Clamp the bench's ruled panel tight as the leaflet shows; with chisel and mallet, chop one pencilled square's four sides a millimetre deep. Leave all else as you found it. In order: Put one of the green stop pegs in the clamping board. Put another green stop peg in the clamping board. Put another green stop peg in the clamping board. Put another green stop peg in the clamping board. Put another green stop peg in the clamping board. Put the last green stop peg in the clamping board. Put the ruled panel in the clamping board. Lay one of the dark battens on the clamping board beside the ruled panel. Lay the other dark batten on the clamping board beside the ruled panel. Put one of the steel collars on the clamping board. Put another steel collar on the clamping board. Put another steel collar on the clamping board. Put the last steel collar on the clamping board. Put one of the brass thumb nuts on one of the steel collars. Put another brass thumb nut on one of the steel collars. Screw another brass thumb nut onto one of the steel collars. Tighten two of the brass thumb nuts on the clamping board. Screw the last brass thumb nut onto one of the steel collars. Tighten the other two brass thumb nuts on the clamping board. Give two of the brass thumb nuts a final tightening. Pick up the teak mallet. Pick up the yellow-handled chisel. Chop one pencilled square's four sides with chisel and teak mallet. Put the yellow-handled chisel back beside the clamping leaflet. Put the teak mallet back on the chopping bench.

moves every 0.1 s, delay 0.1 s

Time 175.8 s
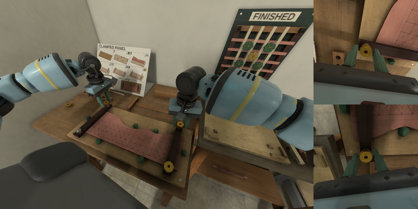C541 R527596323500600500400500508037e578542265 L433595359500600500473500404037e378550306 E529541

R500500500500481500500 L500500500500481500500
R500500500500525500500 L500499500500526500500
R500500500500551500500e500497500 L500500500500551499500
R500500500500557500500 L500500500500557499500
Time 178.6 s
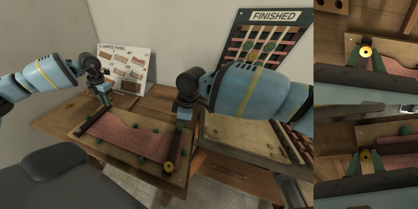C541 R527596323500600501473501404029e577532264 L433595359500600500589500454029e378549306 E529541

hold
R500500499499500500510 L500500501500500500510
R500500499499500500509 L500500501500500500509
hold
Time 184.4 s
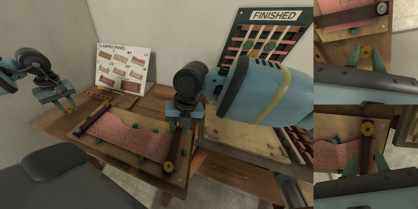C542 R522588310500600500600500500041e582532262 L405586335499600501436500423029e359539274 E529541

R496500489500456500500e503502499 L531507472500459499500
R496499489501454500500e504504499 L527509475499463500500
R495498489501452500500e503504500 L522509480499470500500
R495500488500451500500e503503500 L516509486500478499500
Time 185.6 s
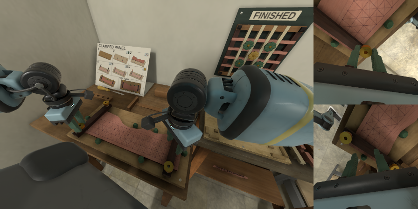C541 R516588294500600500440500580041e585538261 L423592318500600501513501401029e359538275 E529541

R495502488500451500500e499505501
R496501488501451500500e501504500
R495501488501451501500e501505500
R495502488500452500500e499505501
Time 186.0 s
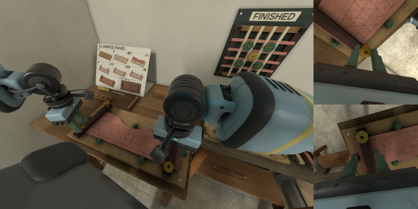C541 R514588290500600500404500528041e585539261 L423592319500600501513501401029e360538275 E529541

R496501489500452500500e498503501
R496502489500454500500
R496502490500458501500
R496502491500464501500
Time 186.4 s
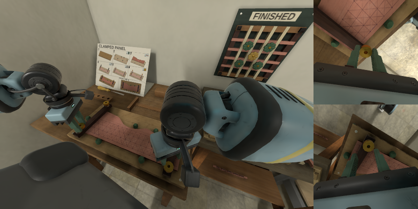C541 R512589284500600500412500452041e585542262 L423592319500600501513501401029e360538275 E529541

R497501493500471500500
R498501495500480500500
R499501497500488500500
R500500499500494500500
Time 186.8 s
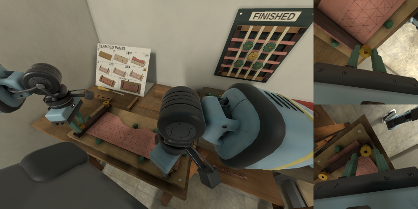C541 R511590282500600500435500424041e585543262 L423592318500600501513501401029e360538275 E529541

hold
hold
R500501500500500500500 L499500500
R500505500500498500500 L494501500500502500500
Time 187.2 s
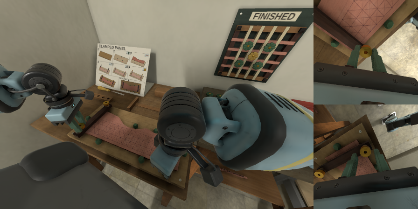C541 R510590282500600500439500421041e585544262 L423592318500600501512501401029e360538275 E529541

R500510500500496500500 L488501499499504500500
R500513500e501505500 L486501498499504500500
R500514500500499500500e503503499 L487502499500503500500
R501509500e500503500 L492502500500502500500
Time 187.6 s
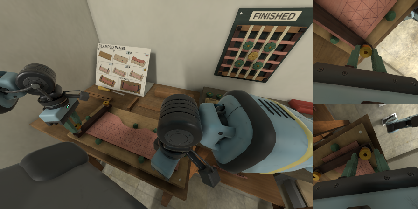C542 R510595282500600499442499418041e585545262 L418593318500600500507500400029e358536269 E529541

L497502500500501500500
L500504500
L501504500
L501504500
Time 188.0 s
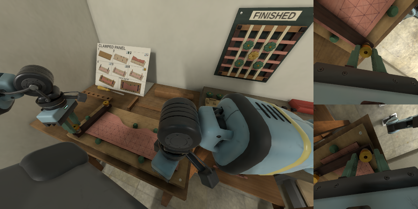C541 R511595281500600499442499418041e585546262 L417594318500600500506500400029e358536268 E529541

L500503500
hold
hold
R499500500500523500460 L500500500500524500500
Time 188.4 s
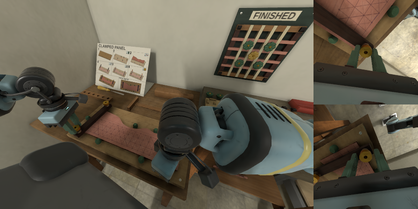C541 R511595281500600500442500418041e585546262 L417595318500600500506500400029e358536269 E529541

R499500500500547500500 L500500500500547499500e499503499
R500500500500557500500 L500500500500556499500
R500500501500557500500 L500500500500557499500
R500500500499557500500e501497500 L500500500500558499500e500503500
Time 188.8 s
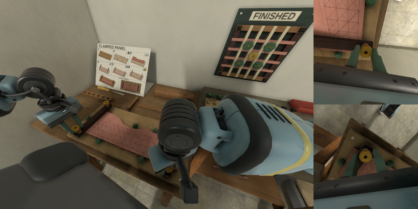C541 R511595282500600500402500480029e585546262 L417595318500600500436500424029e358537269 E529541

R499500500499557500500 L500500500500558499500
R500500500499558500500 L500500500500558499500
R500500500500558501500 L500500500500557499500e500502500
R500500500500558500500 L500500500500557499500
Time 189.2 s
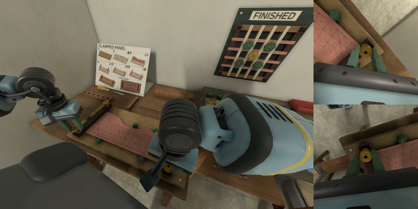C541 R511595282499600500415499552029e585545262 L417595318500600500401500488029e358537269 E529541

R500500500499557500500e499495500 L500500500500558499500
R500500500500557501500 L500500500500558499500
R500500500500558500500 L500500500499557498500e500504500
R500500500499558500500 L500500500499557498500
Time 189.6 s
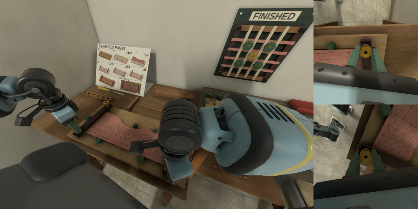C541 R511595282499600501483499599029e585543261 L417595318500600501426499567029e358538269 E529541

R500500500499558500500e500496500 L500500500499558499500
R500500500499557500500 L500500500500557499500
R500500500499557500500 L500500500500557499500
R500500500499558501500e499497500 L500500500499558499500
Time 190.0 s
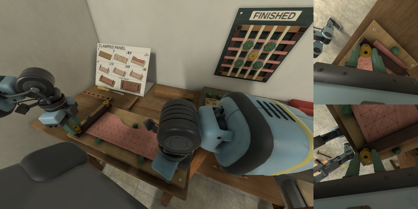C541 R511595282501600501571499570029e585541262 L417595318500600500512500599029e358539268 E529541

R500500500499558501500 L500500500499558499500
R500500500499557501500 L500500500500557499500e500502500
R500500500499557500500 L500500500500557500500
R500500500499558500500e499495500 L500500500500558500500
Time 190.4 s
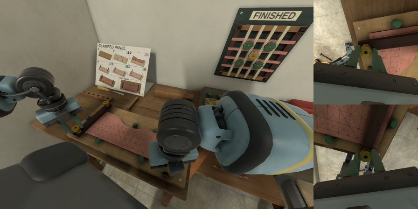C541 R511595282501600501600499503029e585540261 L417595318501600500576500565029e358539268 E529541

R500500500500558501500 L500500500500558499500
R500500500500557501500 L500500500500557499500e500502500
R500500500499557500500 L500500500500558499500
R500500500499555500510e501495499 L500500500500555499510
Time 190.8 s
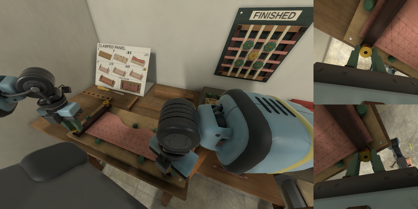C541 R511595282500600500568500427029e585538261 L417595318500600500599500485029e358539269 E529541

R500500500500520500508 L500500500500519499508e500503500
R500500500501474500500 L500500501500474500500
R499501500501448500500 L500500500500449500500
R500500500500443500500e499505501 L500500500500443500500
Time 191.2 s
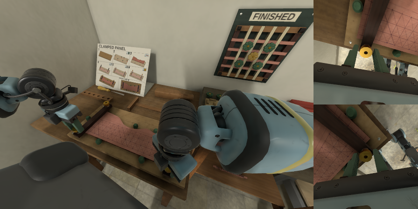C541 R511596282500600501572500431037e585539261 L417595318500600500600500490037e358540269 E529541

R500500499500443500500 L500500500500443501500
R500500500501442500500e500501500 L500500500500443501500
R500500500501443500500 L500500500500443500500e500500499
R500500500501443500500 L500500500500442500500
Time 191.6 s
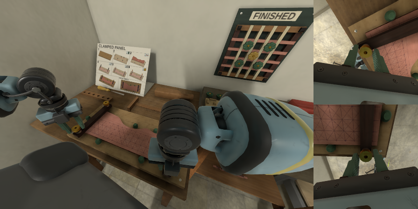C541 R511596282500600501600500498037e585540261 L417595318500600500580500560037e358539269 E529541

R500500500500442500500 L500500500500442501500
R500500501500442499500 L500500500500443501500e500499500
R500500501501443499500 L500500500501443501500
R500500500501443500500e501502500 L500500500501442501500e499501500
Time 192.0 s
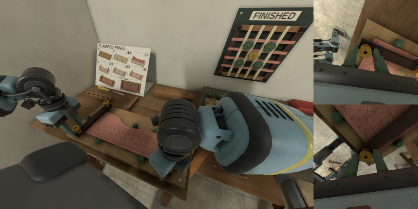C541 R511595282500600501567499574037e585542262 L417595318500600500507500600037e358538269 E529541

R500500499500443500500 L500499500500442500500
R500500500500443500500 L500500500500443500500
R500500500500443500500e500502500 L500501500500443501500e500499500
R500500500501442500500 L500500500500443501500
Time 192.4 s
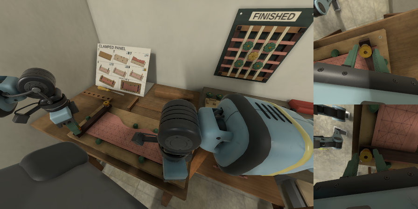C541 R511596282499600501489499599037e585544262 L417595318500600500429500570037e358538269 E529541

R500500500501442500500 L500499500500443500500
R500500500501443500500e500502500 L500499500500442500500e500499499
R500500500501443500500 L500500500500442501500
R500500500500442500500 L500500500500443501500
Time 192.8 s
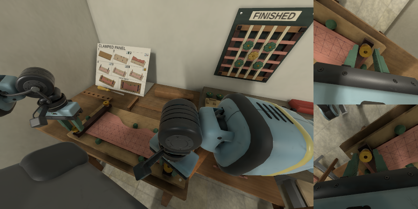C541 R510595282499600501412499548037e585544262 L417595318500600500402500482037e358537269 E529541

R500500500500442500500e500502500 L500500500500443501500e500500500
R500500500501443500500 L500500500500443501500
R500500500501443500500 L500500500500443501500
R500500500501443500500e499501500 L500500500500442500500e500499499
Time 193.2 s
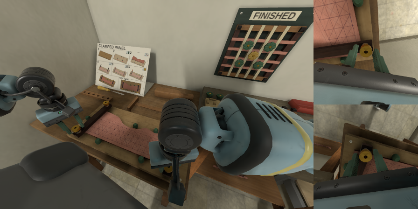C541 R511595282499600500406499465037e585546262 L417595318500600500448499414037e358536269 E529541

R500500500501443500464 L500500500501443500463
R500500500500472500500 L500500500500472501500
R500500500499518500500 L500500500500518500500
R500500500499548500500e500497500 L501500500500548499500e500503500
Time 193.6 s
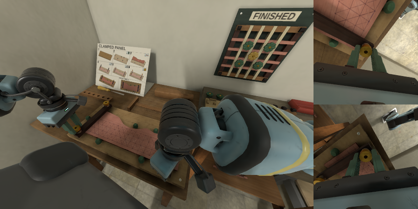C541 R511596282500600500429500429029e585546262 L417595318500600500489500401029e358536269 E529541

R500500500499556500500 L500500500500557500500
R500500500500557500500 L500500500500558500500
R500500500500558500500 L500500500500558499500e501503501
R500500500499558501500 L500500500499557499500
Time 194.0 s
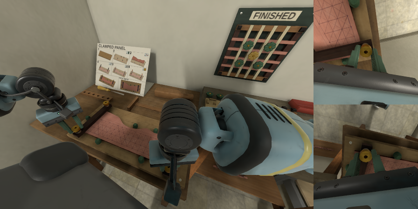C541 R511596282500600500401500515029e585545262 L417595318500600500413500450029e358537268 E529541

R500500500499557501500e502497499 L500500500499557499500
R500500500500557500500 L500500500500557499500
R499500500500558500500 L500500500500558499500
R499500500499558500500e500496500 L500500499500558499500e499502498
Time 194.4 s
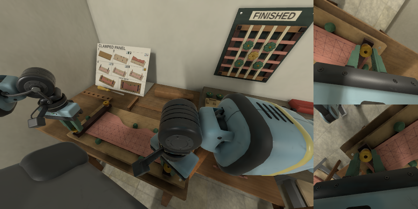C541 R511596282499600501446499584029e585544262 L417595318500600500405500532029e358537269 E529541

R500500500499558500500 L500500500499557499500
R500500500499557500500 L499500500499557499500
R500500500499557500500 L499500500499558499500e499503499
R500500500499558500500 L499500500499558499500
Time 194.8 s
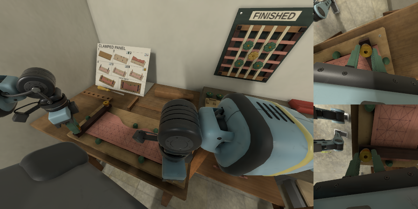C541 R511596282500600501517499599029e585543262 L417595318500600500452500588029e358538269 E529541

R500500500499558500500e499495500 L499500500499557499500
R500500500499557501500 L499500500499557499500
R500500500499557501500 L499500500499557500500e499503500
R500500500499558501500 L499500500499557500500
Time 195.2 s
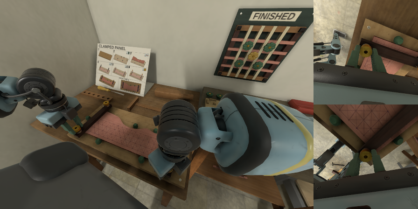C541 R511596282500600501586499552029e585542262 L417595318500600500535500594029e358539269 E529541

R500500500499558500500e499495500 L499500501499558500500
R500500500499558500500 L499500501500558500500
R500500500499557501500 L499500501500557500500e500502500
R500500500500557500500 L499500501500557499500
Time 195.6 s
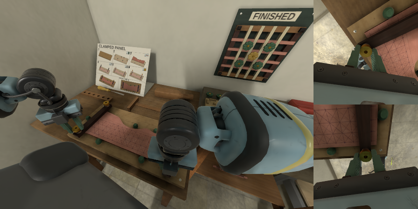C541 R511596282500600500591500459029e585540262 L417595318500600500597500525028e358539269 E529541

R500500500500558500500e501494499 L500500501500557499500
R500500500499558500500 L500500501500558499500e500504501
R500500500499546500500 L500500501500547499500
R500500500500524500500 L500500501500524499500
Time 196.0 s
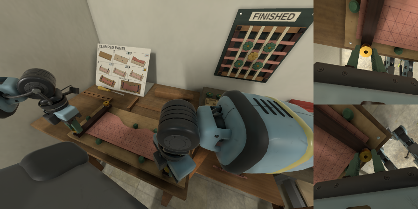C541 R511596282500600500535500406029e585538261 L417596318500600500586500448028e358541269 E529541

L500500501500507499500
R500500500500501500500
hold
hold
R500500500500476500510 L500500501500476500510
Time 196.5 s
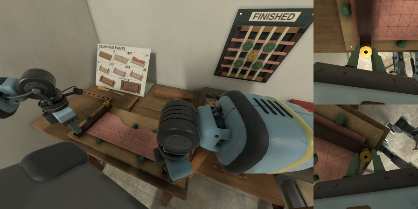C541 R511596282500600500529500404029e585538261 L417596318500600500582500442028e357541269 E529541

R500500500500452500508 L500500501500452500509
R500500500500443500500e501502500 L500500501500442500500
R500501500500443500500 L500500500500442500500
R500500500501443500500 L500500499500443500500e500500499
